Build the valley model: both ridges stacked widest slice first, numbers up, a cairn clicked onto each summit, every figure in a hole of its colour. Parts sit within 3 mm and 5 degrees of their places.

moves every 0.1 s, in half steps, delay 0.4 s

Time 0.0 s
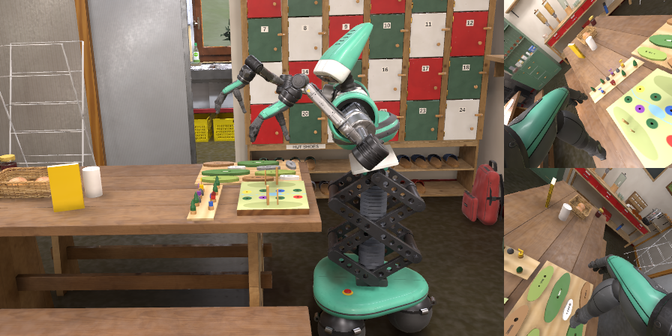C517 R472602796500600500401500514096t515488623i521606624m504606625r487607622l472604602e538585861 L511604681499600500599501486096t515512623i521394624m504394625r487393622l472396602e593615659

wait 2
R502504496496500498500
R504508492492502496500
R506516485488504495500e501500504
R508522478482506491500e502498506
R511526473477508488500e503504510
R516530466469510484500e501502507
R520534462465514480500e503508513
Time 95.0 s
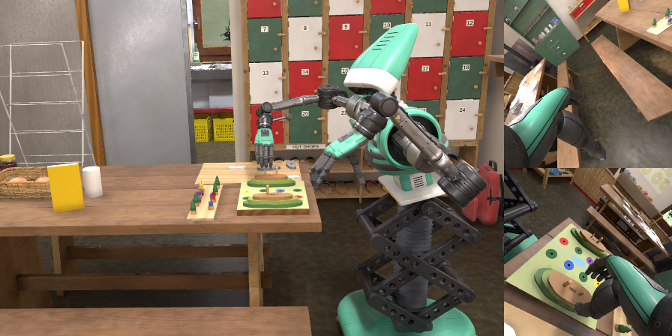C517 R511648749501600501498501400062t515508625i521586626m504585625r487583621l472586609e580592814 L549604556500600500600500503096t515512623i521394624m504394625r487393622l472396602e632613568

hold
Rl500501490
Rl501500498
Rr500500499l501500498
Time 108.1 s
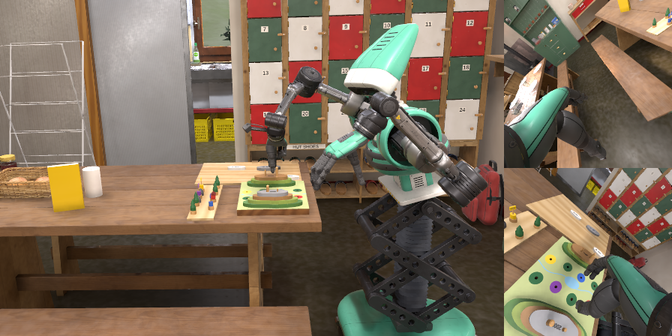C517 R513639712501600501503499600051t515514624i524580625m507580625r490540566l479539559e551566756 L549604556500600500600500503096t515512623i521394624m504394625r487393622l472396602e632613568

R499500629502496499500
R500502631502496499500
R501506629501496502500e559544592
R500510628501496502500e562558589
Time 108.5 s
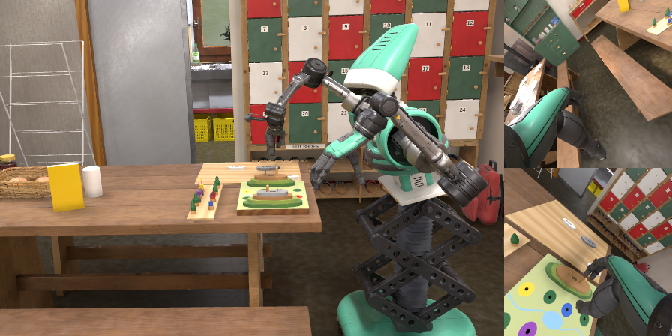C517 R513636743501600500500500600051t515514624i524580625m507580625r490540566l479539560e563562784 L549604556500600500600500503096t515512623i521394624m504394625r487393622l472396602e632613568

R500520628e558572579
R499528626503496500500e562578571
R499544623e558578556
R498558616503498500500e553576544
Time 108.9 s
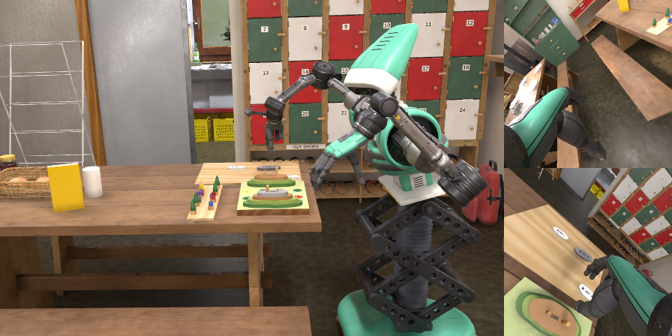C517 R514637767501600500497500600051t515514624i524580625m507580625r490540566l479539560e572568800 L549604556500600500600500503096t515512623i521394624m504394625r487393622l472396602e632613568

R499572605501498502500e545568532
R500582594501498502500e539556522
R499576571503498500500e524540513 Le494504500
R499558540
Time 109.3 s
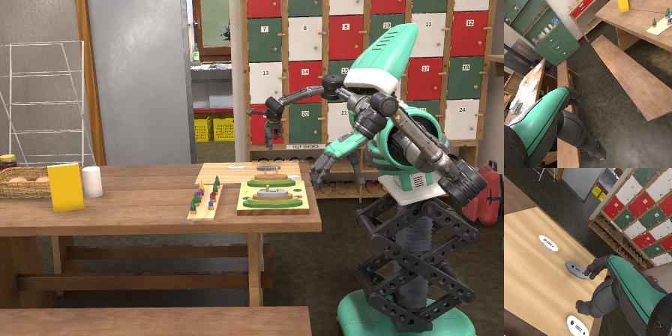C517 R514643793502600500494500600051t515514624i524580625m507580625r490540566l479539560e585584815 L549604556500600500600500503096t515512623i521394624m504394625r487393622l472396602e632613568

R500534516
R501514504501500502500
R500502503
hold
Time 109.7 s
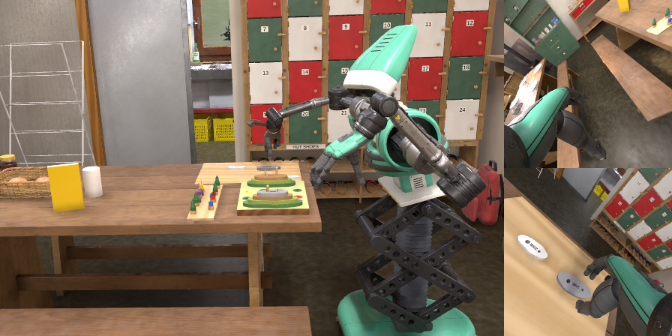C517 R514660814502600500492500600051t515514624i524580625m507580625r490540566l479539560e593596820 L549604557500600500600500503096t515512623i521394624m504394625r487393622l472396602e631614568

hold
hold
hold
hold
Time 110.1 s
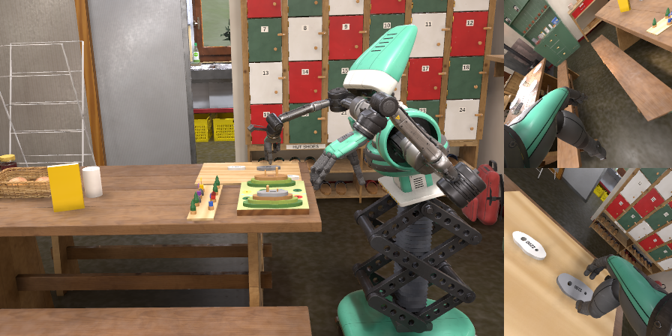C517 R514663815501600501492500600051t515514624i524580625m507580625r490540566l479539560e593597820 L549604556500600500600500503096t515512623i521394624m504394625r487393622l472396602e631614568

R503512500
R503524500
R501528502
R500524500500502500500
R500522500
R500518500
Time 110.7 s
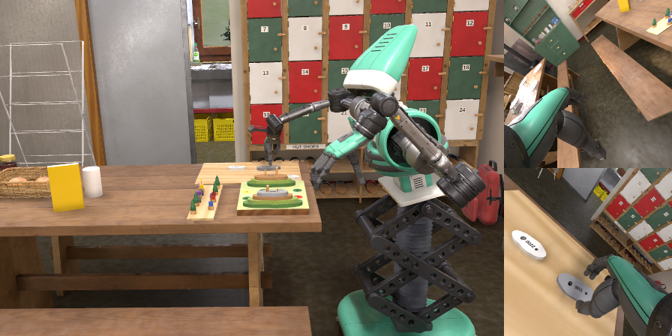C517 R514666815501600501492500600051t515514624i524580625m507580625r490540566l479539560e593597820 L549604556500600500600500503096t515512623i521394624m504394625r487393622l472396602e631614568

R500510500
hold
hold
Rt500503500i500497500m500497500
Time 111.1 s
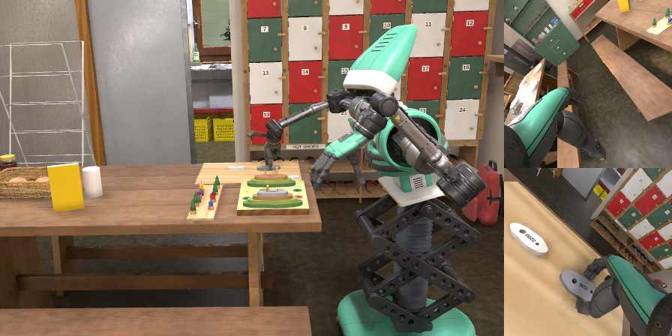C517 R514671815502600501493499600051t515514624i524580625m507580625r490540566l479539560e592598819 L549604556500600500600500503096t515512623i521394624m504394625r487393622l472396602e631614568

Rt500508500i500492500m500492500
Rt500501500i500499500m500498500
Rt501512498i499495499m499495499r500500499l500500499
Rt502526493i499488497m499488496r500500497l501500497
Rt504540486i498479495m499481493
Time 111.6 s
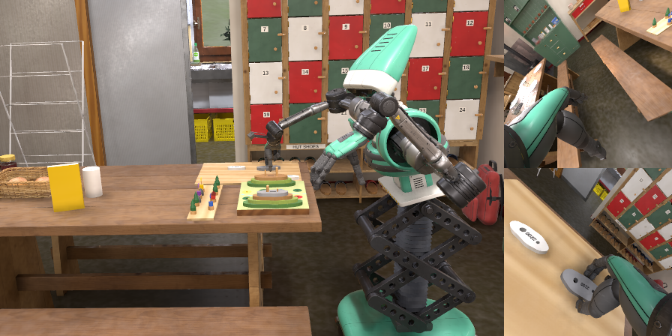C517 R514671815502600501493499600045t515516625i524576625m507577625r490540566l479539560e591598819 L549604556500600500600500503096t515512623i521394624m504394625r487393622l472396602e631614568

R502496499t504538485i498478494m500481493r500500497l501501497
R500480497500496500500t504538485i498478494m500480493r500500497l501500497
R499462493500490500500l501500498
R500458482500474500500r500500497l500500498
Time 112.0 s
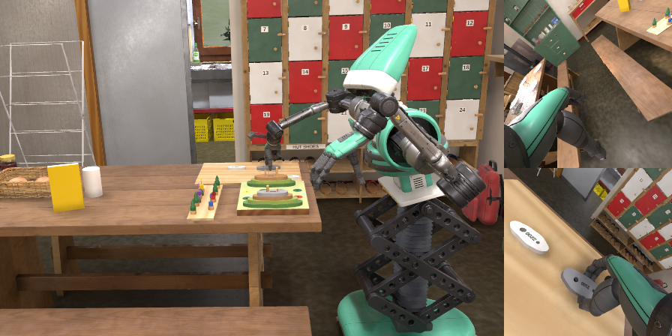C517 R514671815501600501493499600036t515522624i524574625m506574625r490540564l479539558e591598819 L549604556500600500600500503096t515512623i521394624m504394625r487393622l472396602e631614568

R500460469500458500500i497479495l500500498
R501466460500448500500t504536486i497480495m499482494r500501497l500500498
R501470457500444500500t504534488i498482496m499483495r500501497l500501498
R500474456500442500500t503532489m499484495e538508508
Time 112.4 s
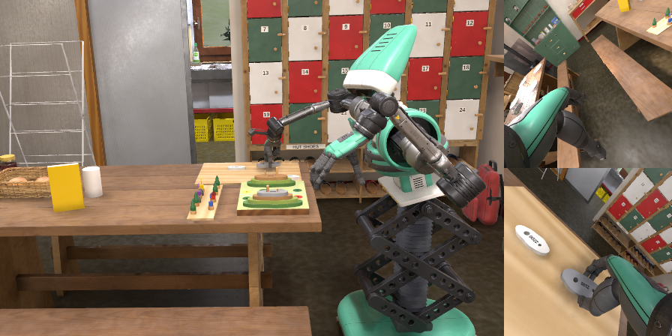C517 R514666814502600501487500599035t515523624i524573625m507573624r490540561l479539555e593598820 L549604556500600500600500503096t515512623i521394624m504394625r487393622l472396602e631614568

R500474456500442500500t503530490i498483496m499485495r500501498e536506506
R498474457498442501500t503528491i498484496l500501499
R501478457498442501500t503527492i498485497m499486496r500501499
R498478457498442501500t503526492m499487496r499501499l500501499
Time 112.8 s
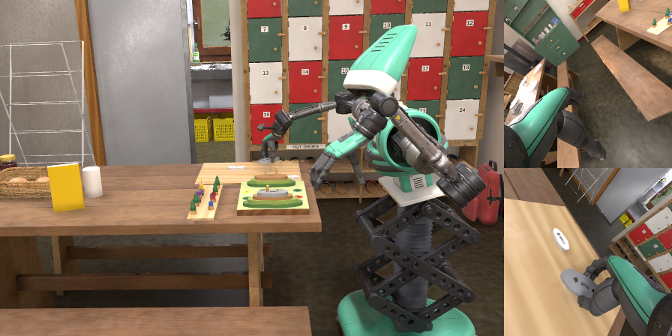C517 R514658804502600501446500584036t515523624i524573625m507573625r490541557l479540552e602601822 L549604556500600500600500503096t515512623i521394624m504394625r487393622l472396602e632614568

R498478457500444500500r499502499
R501480457500444500500
R501482457498442501500t503528491i498484496m500486495
R499482459498442501500
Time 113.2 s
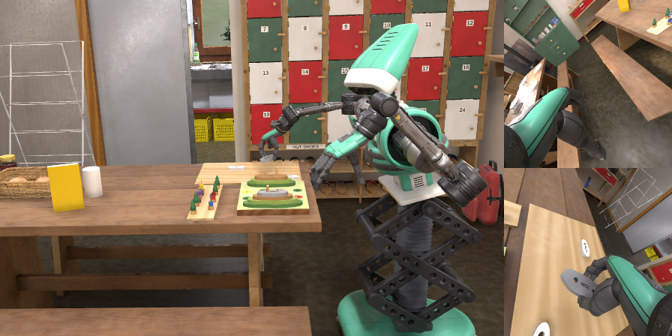C517 R514653795501600501415500553036t515522624i524573625m506573625r490542556l478541551e609603823 L549604556500600500600500503096t515512623i521394624m504394625r487393622l472396602e632613568

R498482457499442498500t503529491i498483496m500485495
R500484456499442498500
R500486456500444500500t502530490
R499486459498444501500
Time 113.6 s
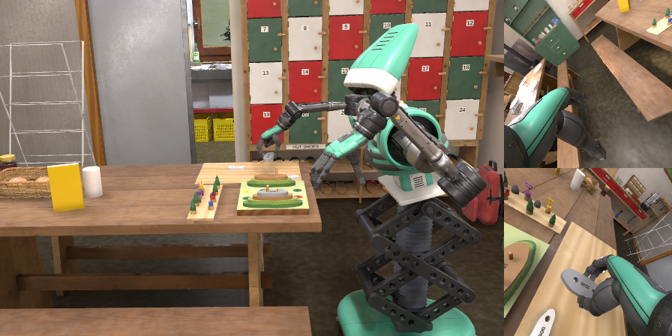C517 R513649785501600501401501513036t516522624i523573625m506573625r490543556l478542551e612604823 L549604556500600500600500503096t515512623i521394624m504394625r487393622l472396602e632613568

R499486459498442501500
R499488459500442500500
R498490457500442500500
R498490457499442498500
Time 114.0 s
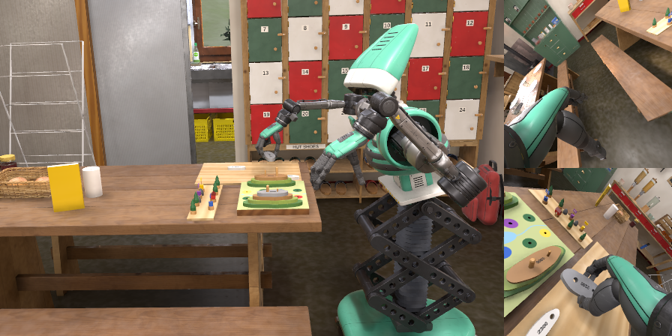C517 R513647777501600502403502476036t515522624i523573625m506573625r490543556l478542551e611603823 L549604556500600500600500503096t515512623i521394624m504394625r487393622l472396602e632613568

R498492457500444500500
R498492457500444500500
R501492457500442500500
R501494457500442500500e447472484
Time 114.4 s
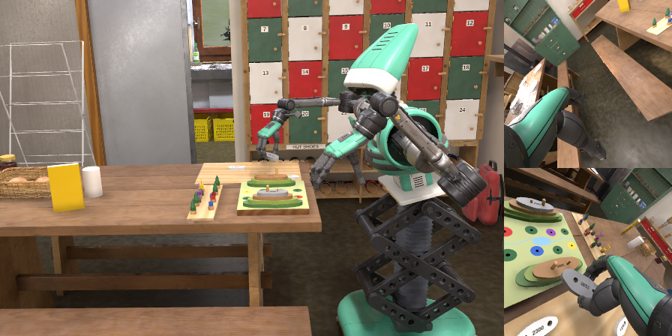C517 R512644767501600501426502433036t515522624i523573625m506573625r490543556l478542551e603599822 L549604556500600500600500503096t515512623i521394624m504394625r487393622l472396602e632613568

R498496457500444500500e444472479
R498498460500448500500e443476475
R500504466500452500500
R498508476500466500500
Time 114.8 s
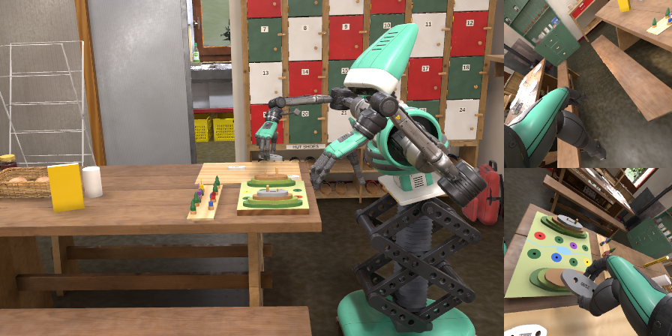C517 R512643757501600502460502408036t515522624i523573625m506573625r490543556l478542551e592594819 L549604556500600500600500503096t515512623i521394624m504394625r487393622l472396602e632613568

R500518487499482498500
R502514496
hold
hold
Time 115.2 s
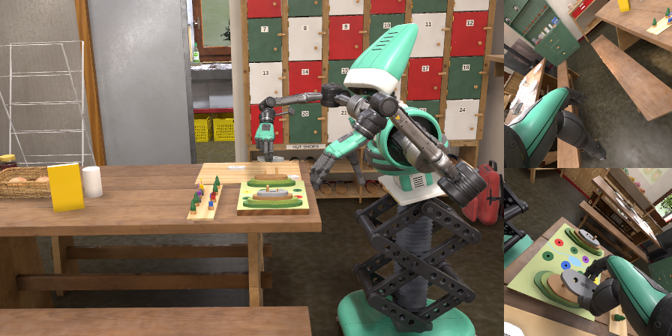C517 R512643750500600502491502400036t515522624i523573625m506573625r490543556l478542551e584591815 L549604556500600500600500503096t515512623i521394624m504394625r487393622l472396602e632613568

hold
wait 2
R500500500
R500504500
R500506500
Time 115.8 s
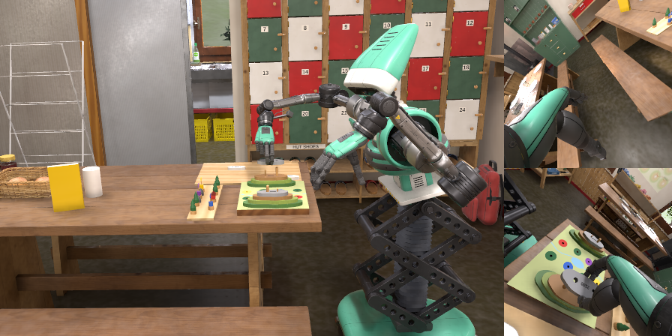C517 R512645749501600501496501400036t515522624i523573625m506573625r490543556l478542551e581591814 L549604556500600500600500503096t515512623i521394624m504394625r487393622l472396602e632613568

R501508502500500497500
R501510502499500496500
R500512500
R500510500
R500510500
R500510500
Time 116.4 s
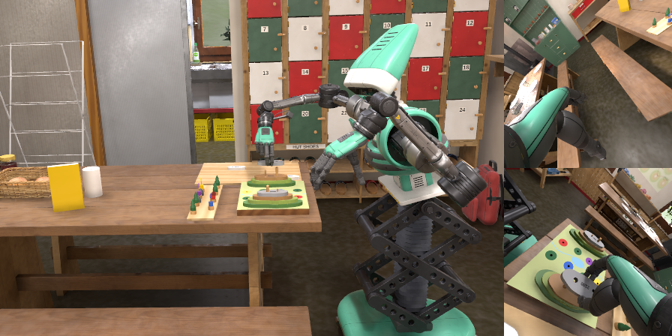C517 R512647749502600501496501400036t515522624i523573625m506573625r490543556l478542551e581591814 L549604556500600500600500503096t515512623i521394624m504394625r487393622l472396602e632613568

R500510500
R500510500
R500510500
R500510500
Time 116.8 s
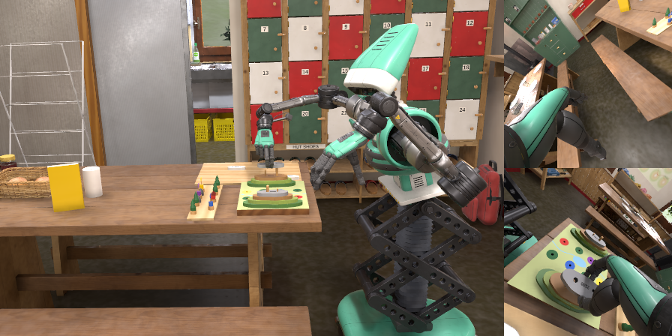C517 R512649749503600501496501400036t515522624i523573625m506573625r490543556l478542551e580592814 L549604556500600500600500503096t515512623i521394624m504394625r487393622l472396602e632613568

R500510500
R500510500
R500510500
R500510500
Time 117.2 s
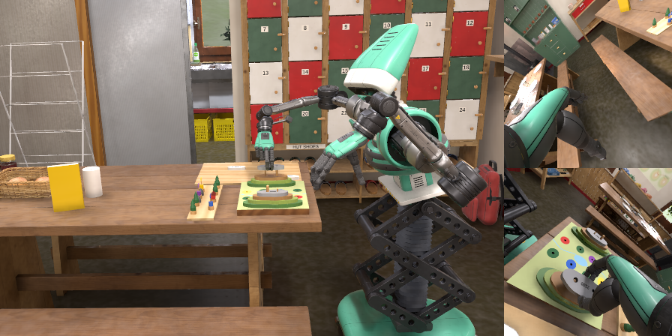C517 R512651749503600501496501400036t515522624i523573625m506573625r490543556l478542551e580593814 L549604556500600500600500503096t515512623i521394624m504394625r487393622l472396602e632613568

R500510500
R500510500
R500510500
R500510500
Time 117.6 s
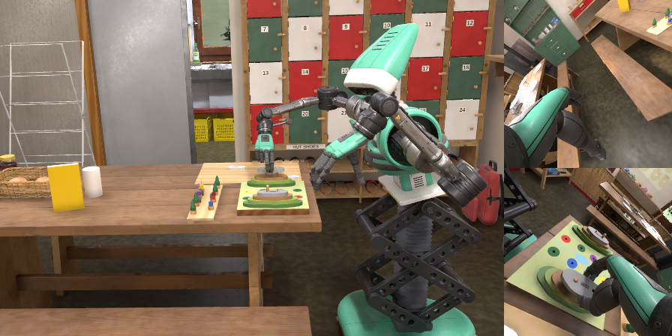C517 R512654749503600501496501400036t515522624i523573625m506573625r490543556l478542551e580594814 L549604556500600500600500503096t515512623i521394624m504394625r487393622l472396602e632613568

R500510500
R500508500
R500508500
hold
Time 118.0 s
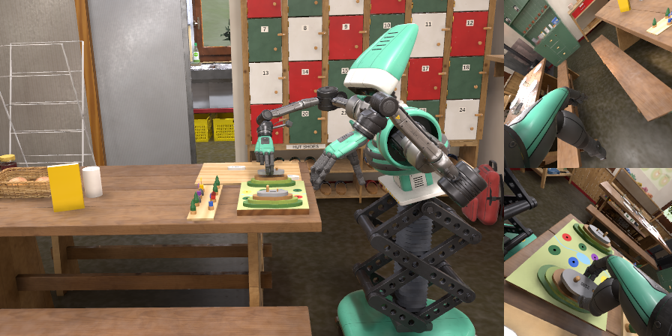C517 R512656749503600501496501400036t515522624i523573625m506573625r490543556l478542551e579594814 L549604556500600500600500503096t515512623i521394624m504394625r487393622l472396602e632613568

hold
hold
Rt501515496i499491498m500493498
Rt500499500i500499500m500499500
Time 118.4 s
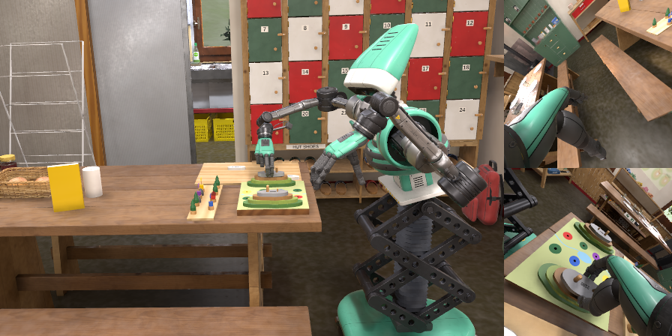C517 R512658749503600501496501400036t515522624i523573625m506573625r490543556l478542551e579595813 L549604556500600500600500503096t515512623i521394624m504394625r487393622l472396602e632613568

Ri500501500m500501500
Rt500499500i500502500m500502500
Rt500499500i500503500m500502500
Rt500499500i500503500m500503500
R500500500t500493500i500505500m500506500r500498504l500499503
Rt500495500i500503500m500504500r500499503
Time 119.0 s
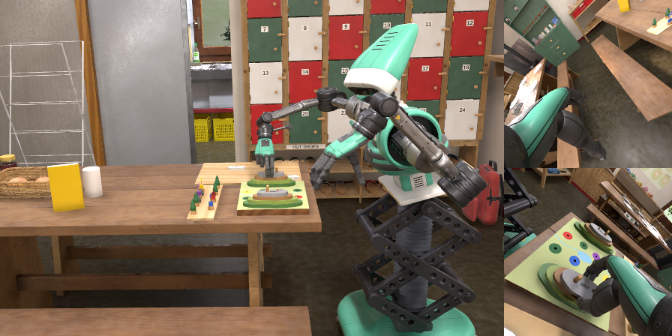C517 R512658749503600501496501400041t515519624i524576625m507575625r490543556l478542551e579595813 L549604556500600500600500503096t515512623i521394624m504394625r487393622l472396602e632613568

Ri500501500m500501500r500498507l501498506
Rr500500504l501499503
R501490502r500500504
R501472502r500500502l500500502e503486500
R508450509500502500500r500500502
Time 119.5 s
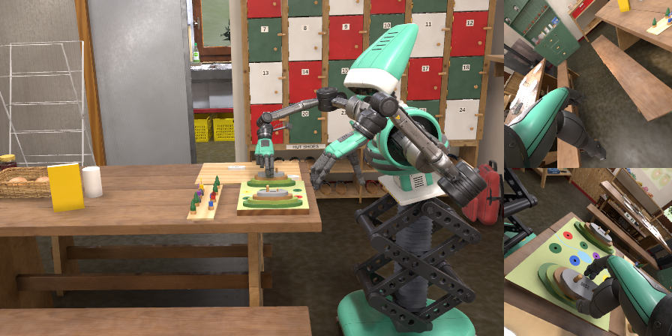C517 R512658749503600501496501400051t515514624i524579625m507580625r490542560l478540554e579595813 L549604556500600500600500503096t515512623i521394624m504394625r487393622l472396602e632613568

R521428525r500500502
R537434550501504502500t500501500l501500502
R556460579501508502500r500499501
R567496592501510502500
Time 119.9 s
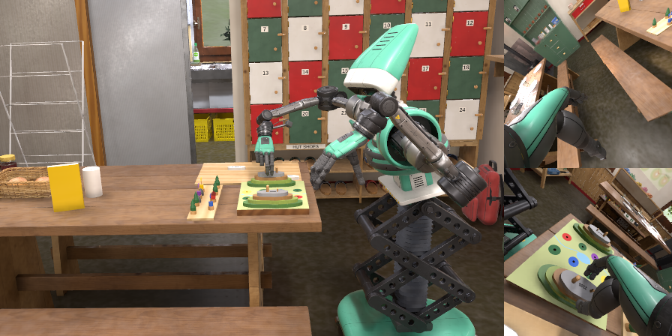C517 R512653750503600501495501400050t515514624i524579625m507579625r490541564l478539558e581593814 L549604556500600500600500503096t515512623i521394624m504394625r487393622l472396602e632613568

R567526592501508502500r500499501
R554556577501506502500
R538584554500504500500
R523584530
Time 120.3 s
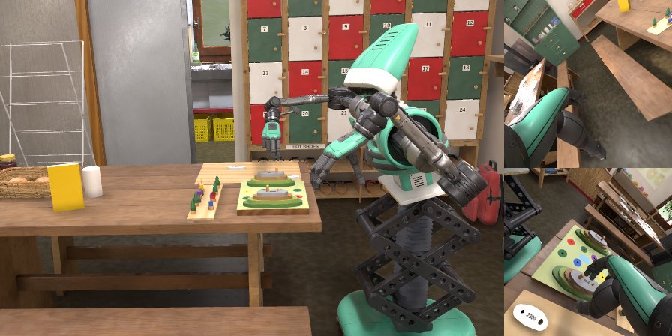C517 R523644765501600501490501401050t515515624i524579625m507579625r490541566l479539559e598597821 L549604556500600500600500503096t515512623i521394624m504394625r487393622l472396602e632613568

R510562515502502499500
R504534507
R501514502
hold
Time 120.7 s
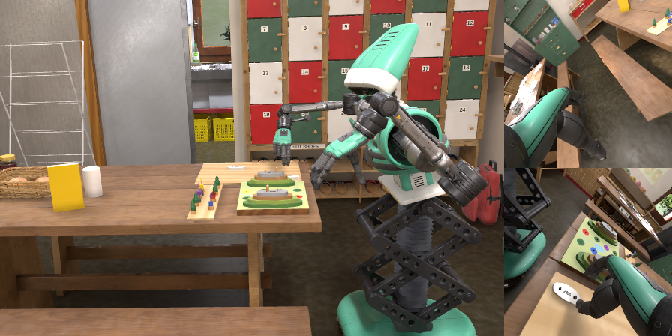C517 R532659777500600501487501401049t515515624i524579625m507579625r490540566l479539560e611603823 L549604556500600500600500503096t515512623i521394624m504394625r487393622l472396602e632613568

hold
hold
hold
hold
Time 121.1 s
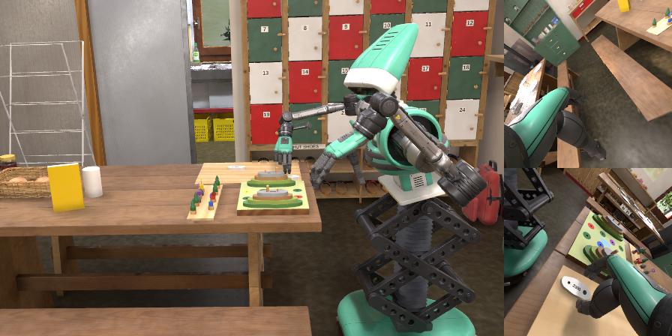C517 R533664778501600502486502401049t515515624i524579625m507579625r490540566l479539560e611603823 L549604556500600500600500503096t515512623i521394624m504394625r487393622l472396602e632613568

hold
R503510500
R503522500
R503526500498500501500
R500524500
R500522500
R500518500
R500510500
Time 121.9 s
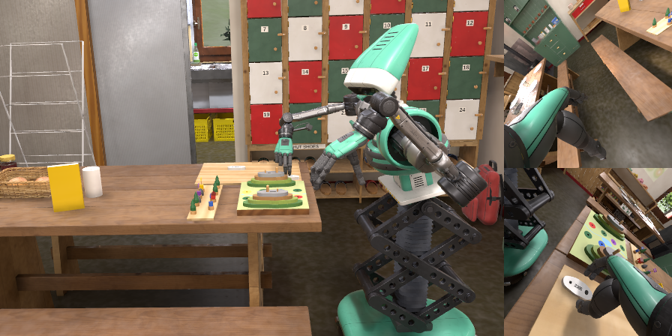C517 R533666778501600502486502401049t515515624i524579625m507579625r490540566l479539560e611603823 L549604556500600500600500503096t515512623i521394624m504394625r487393622l472396602e632613568

hold
hold
Rt500503500i500497500m500497500
Rt500508500i500492500m500492500
